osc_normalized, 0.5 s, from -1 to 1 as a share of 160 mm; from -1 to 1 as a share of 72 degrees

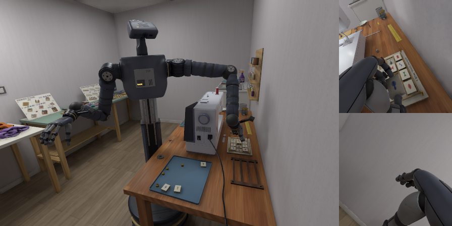R 449 -410 322, 52 -11 -85, 83 -17 53, 96, tips 15 -12 123, 21 106 124, 4 106 125, -13 107 122, -28 104 102. L 266 600 121, 6 31 -95, 89 -45 -9, 25, tips 16 -20 106, 16 -74 107, 6 -45 62, -10 -43 56, -22 -42 51. Base. Camera 1184 30 644, -95 10 -30, 13 99 -7

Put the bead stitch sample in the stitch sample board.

[0.000, 0.000, 0.000, 0.000, 0.000, 0.000, -1.00, 0.000, 0.000, 0.000, 0.000, 0.000, 0.000, 0.000, 0.000, 0.000, 0.000, 0.000, 0.000, 0.000, 0.000, 0.000, -0.480, 0.172, -0.476, 0.000, 0.000, 0.000, 0.80, 0.000, 0.000, 0.000, 0.000, 0.000, 0.000, 0.000, 0.000, 0.000, 0.000, 0.000, 0.000, 0.000, 0.000, 0.000, 0.000, 0.000, 0.000]
